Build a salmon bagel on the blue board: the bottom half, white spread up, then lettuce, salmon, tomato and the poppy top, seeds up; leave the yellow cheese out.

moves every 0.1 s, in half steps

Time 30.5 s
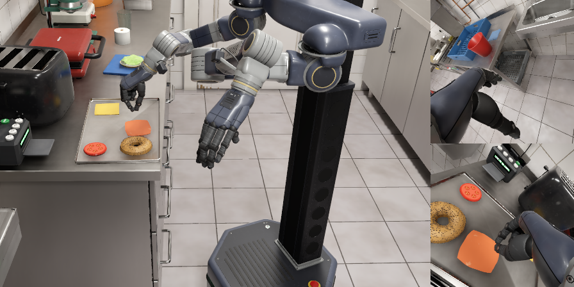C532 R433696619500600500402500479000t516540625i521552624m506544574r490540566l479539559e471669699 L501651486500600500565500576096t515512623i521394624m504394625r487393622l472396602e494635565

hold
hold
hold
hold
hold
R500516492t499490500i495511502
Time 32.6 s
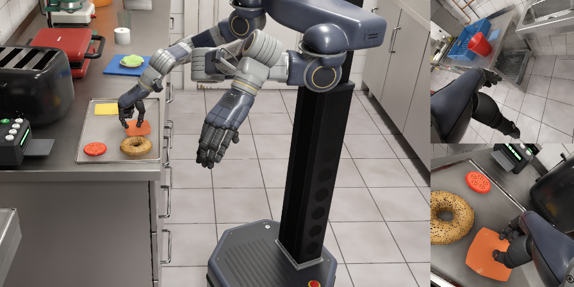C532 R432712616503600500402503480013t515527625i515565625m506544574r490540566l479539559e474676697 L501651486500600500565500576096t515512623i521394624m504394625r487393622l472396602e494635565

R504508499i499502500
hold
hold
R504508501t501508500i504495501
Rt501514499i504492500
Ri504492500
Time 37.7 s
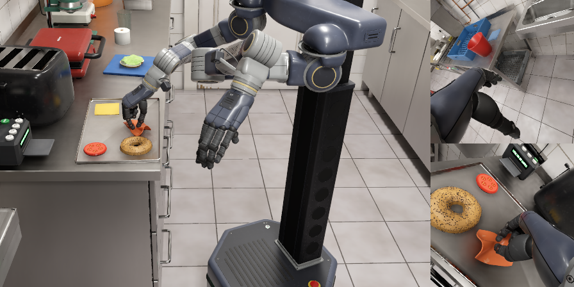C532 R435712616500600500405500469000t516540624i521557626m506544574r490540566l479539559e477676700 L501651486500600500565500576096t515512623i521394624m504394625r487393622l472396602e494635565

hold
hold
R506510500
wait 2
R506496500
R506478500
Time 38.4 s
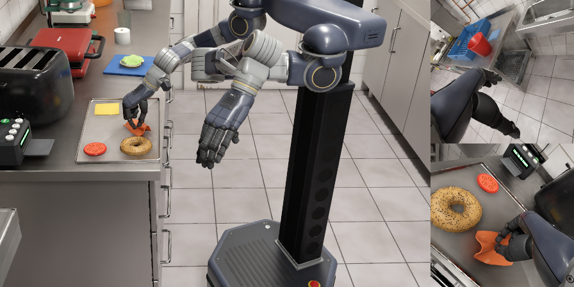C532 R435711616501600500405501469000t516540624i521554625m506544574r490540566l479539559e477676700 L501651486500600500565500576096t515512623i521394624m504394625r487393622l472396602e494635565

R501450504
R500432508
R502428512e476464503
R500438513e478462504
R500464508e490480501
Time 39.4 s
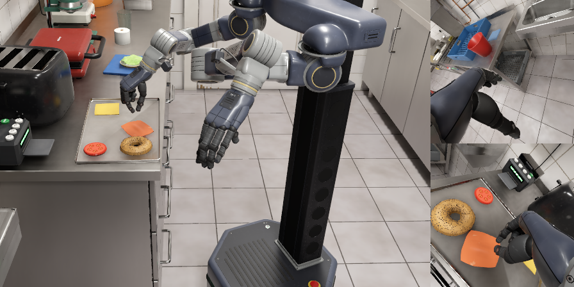C532 R434698617501600500410501457003t515534624i518559625m506544574r490540566l479539559e473669702 L501651486500600500565500576096t515512623i521394624m504394625r487393622l472396602e494635565

R497522482499468502500
R497522484499474502500t500490500i498510500
R500518485501484502500
R502510491500492500500
hold
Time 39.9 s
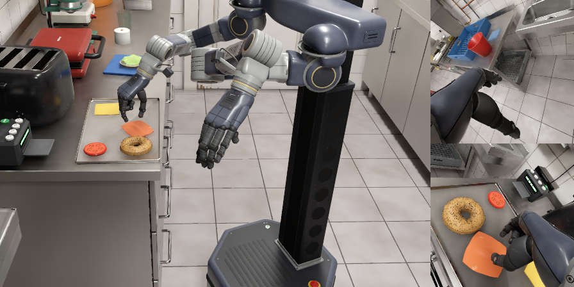C532 R433703613500600500418500442023t515520625i515573626m506544574r490540566l479539559e474671702 L501651486500600500565500576096t515512623i521394624m504394625r487393622l472396602e494635565

hold
hold
R505518503e505504503
R505538503e514514504
R503542503e515518500
R502536501502500499500
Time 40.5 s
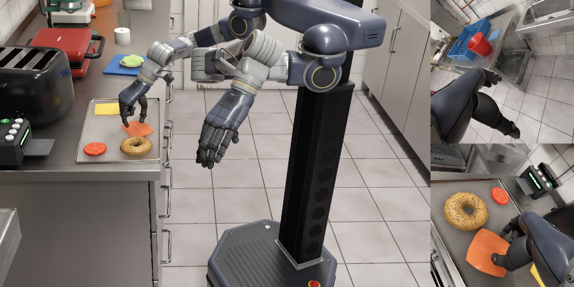C532 R434709614500600500418500442023t515520625i515573626m506544574r490540566l479539559e477674703 L501651486500600500565500576096t515512623i521394624m504394625r487393622l472396602e494635565

R502528501
R504518499
R502510501
Ri500501500
hold
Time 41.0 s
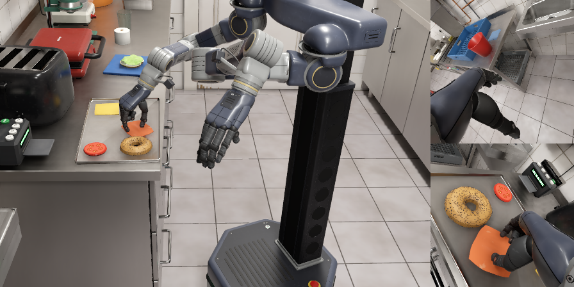C532 R434712614500600500418500442023t515520624i515573625m506544574r490540566l479539559e478675703 L501651486500600500565500576096t515512623i521394624m504394625r487393622l472396602e494635565

hold
Rt501509500i505495500
Rt502520500i505492501
Rt502521499i505492501
R502510499i503492501
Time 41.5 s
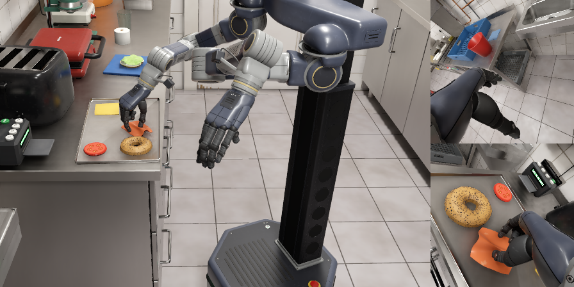C532 R434712614500600501418500442011t516531626i520568627m506544574r490540566l479539559e478675703 L501651486500600500565500576096t515512623i521394624m504394625r487393622l472396602e494635565

Ri501490499
Ri500489498
Ri500487498
R509510502501500496500i500488498
R507510502
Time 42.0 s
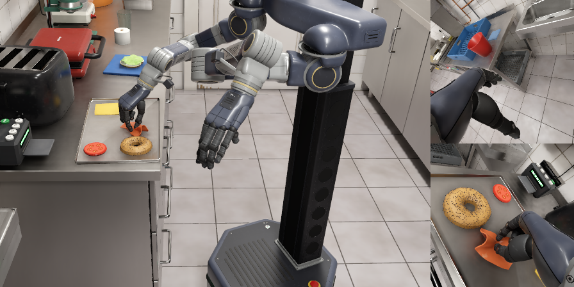C532 R433712613500600500418499442000t517540624i521558627m506544574r490540566l479539559e478675703 L501651486500600500565500576096t515512623i521394624m504394625r487393622l472396602e494635565

hold
hold
R505508503
R505504503
R505500503
R504496501
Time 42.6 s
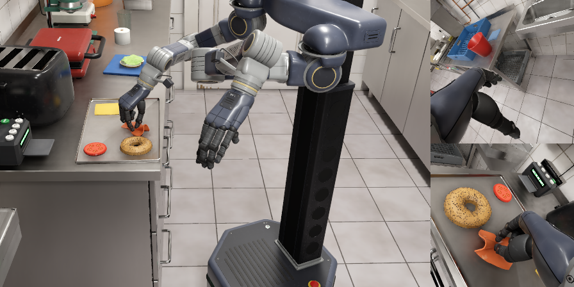C532 R434712614501600500418501442000t517539624i521556626m506544574r490540566l479539559e478675703 L501651486500600500565500576096t515512623i521394624m504394625r487393622l472396602e494635565

R502490501
R502484499
R504478499
R504474499
R502482499
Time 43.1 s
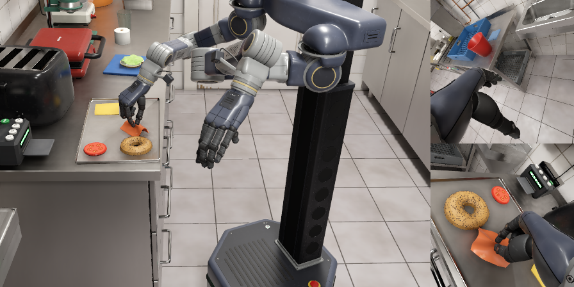C532 R434708614501600500418501442000t517539624i521554625m506544574r490540566l479539559e476673703 L501651486500600500565500576096t515512623i521394624m504394625r487393622l472396602e494635565

hold
hold
hold
hold
R500484527501504502500
R499466559501506502500e524482539
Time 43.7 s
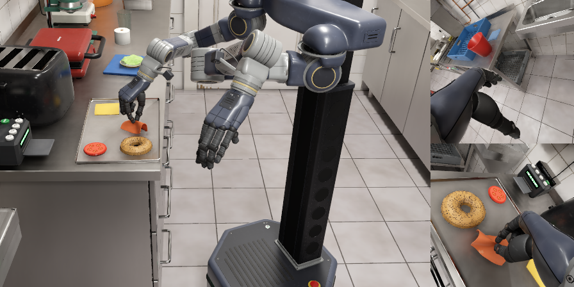C532 R434705617500600501417501444000t517539624i521554625m506544574r490540566l479539559e477673704 L501651486500600500565500576096t515512623i521394624m504394625r487393622l472396602e494635565

R497450587500512500500e535474554
R496444604500520500500i500498499e545474558
R494442612500526500500e552476555
R495446614500528500500e557478552
R496458616500532500500e561484544
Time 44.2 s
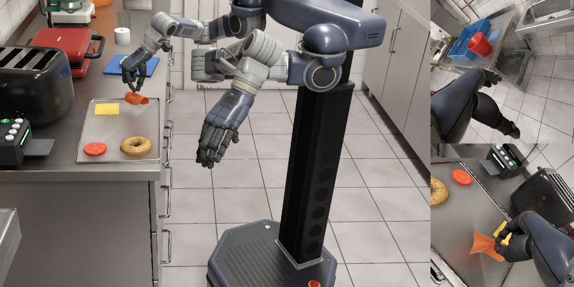C532 R432690647500600500407500463000t517540624i521553625m506544574r490540566l479539559e491667720 L501651486500600500565500576096t515512623i521394624m504394625r487393622l472396602e494635565

R495468621502534499500t500501500e564490539
R494480625502536499500e568496532
R495492602500530500500e554498519
R498498549500514500500
R500498508
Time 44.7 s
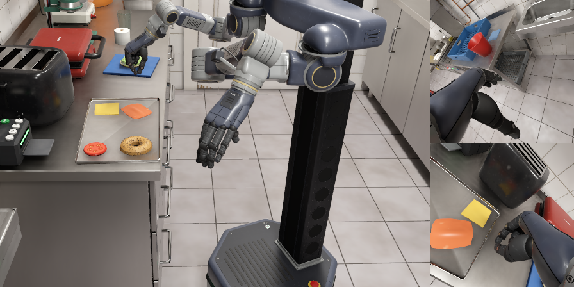C532 R430687671500600500401500486000t517540624i521553625m506544574r490540566l479539559e506666727 L501651486500600500565500576096t515512623i521394624m504394625r487393622l472396602e494635565

hold
hold
hold
Rt500496501i500502501
Rt498481500
Rt497474501
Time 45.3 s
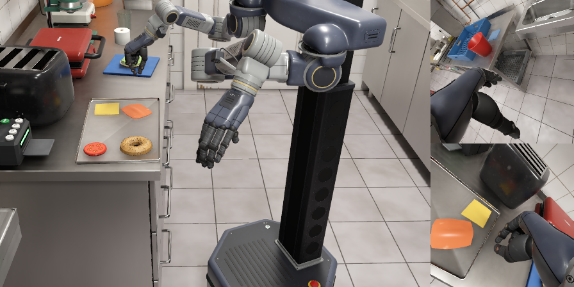C532 R430687670500600500401500485000t516535625i521554626m506544574r490540566l479539559e506665727 L501651486500600500565500576096t515512623i521394624m504394625r487393622l472396602e494635565

Rt495463501
Rt496474500
Rt497479498
Rt498485497
hold
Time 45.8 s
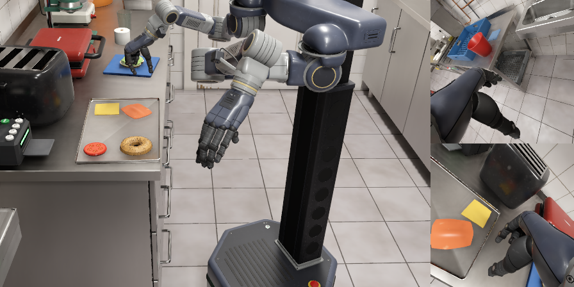C532 R430687670500600500401500485040t511495624i521555626m506544574r490540566l479539559e506665727 L501651486500600500565500576096t515512623i521394624m504394625r487393622l472396602e494635565

Rt499494498
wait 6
R504498499
hold
hold
hold
